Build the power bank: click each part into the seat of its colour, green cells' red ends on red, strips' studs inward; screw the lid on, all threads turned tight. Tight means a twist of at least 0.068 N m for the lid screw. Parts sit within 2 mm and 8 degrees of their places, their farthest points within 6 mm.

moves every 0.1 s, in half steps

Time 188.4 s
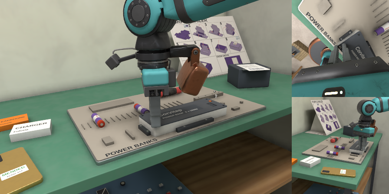C519 R504556365500600500483500599013

R502498498500368500500
R502498500500368500500
R502498500500368500500
R502498498500368500500
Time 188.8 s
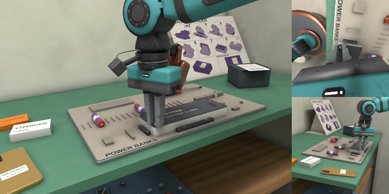C519 R504556365500600500417501556013

R502498498500368502500
R502498498500366502500
R502498500500364502500
R502498500500362500500
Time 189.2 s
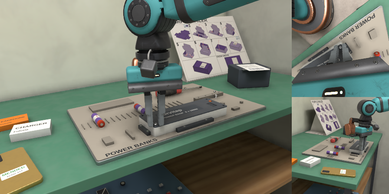C519 R504556365500600500402500478013

R500498500500364500500
R502498498500366500487
R502498498500396500500
R502498498500438500500
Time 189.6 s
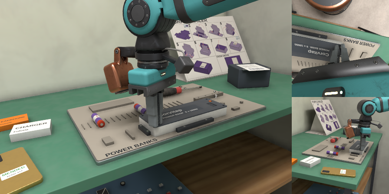C519 R504556365501600500447500415007

hold
hold
R500498500500528502500
R500498500500572502500
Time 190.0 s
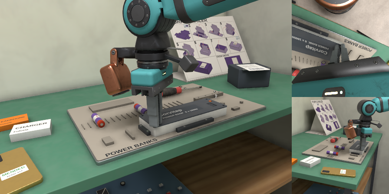C519 R504556365501600500454500411007

R502498500500612500500
R502498500500630500500
R502498500500632500500
R502498500500632500500
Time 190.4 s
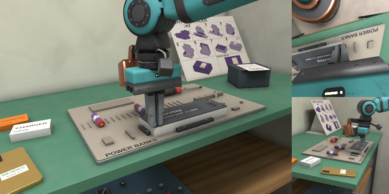C519 R504556365500600500407500464007

R502498498500632498500
R502498498500634498500
R502498498500630498500
R502498500502598500500
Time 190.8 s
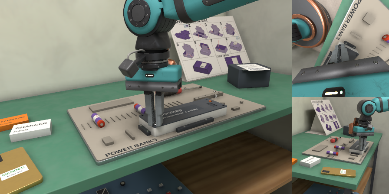C519 R504556365500600499409500542007

R502498500502554500500
hold
hold
hold
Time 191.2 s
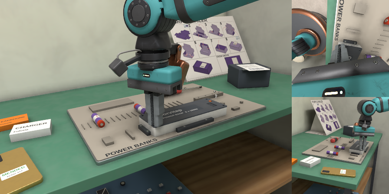C519 R504556365500600500421500562007

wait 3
R502498500
hold
hold
R502498500500530500500
R502498500500556500500
R502498500500556500500
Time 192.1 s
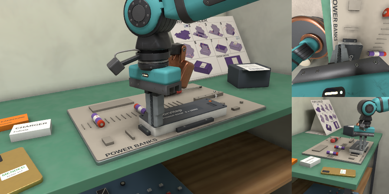C519 R504556365500600500435500576007

hold
hold
hold
hold
